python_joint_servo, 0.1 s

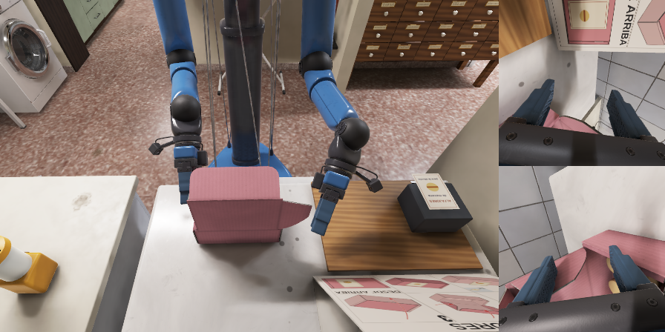R joints -12 2 102 -9 -49 -78, 620 -128 123, 82 6 -57, -57 -1 -82, 75. L joints 5 17 83 32 -53 -127, 701 172 124, 73 -36 -57, 53 -22 82, 75. Torso joints 760. Base. Camera 972 16 673, -63 0 -77, 1 100 -1
right.servo_j([-0.207, 0.030, 1.778, -0.150, -0.858, -1.367])
right.gripper.move(0.075)
left.servo_j([0.081, 0.290, 1.445, 0.554, -0.930, -2.215])
left.gripper.move(0.075)
torso.move(0.760)
base.move(0.000, 0.000, 0.000)

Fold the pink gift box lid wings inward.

right.servo_j([-0.206, 0.033, 1.767, -0.151, -0.853, -1.370])
left.servo_j([0.079, 0.315, 1.408, 0.598, -0.947, -2.275])
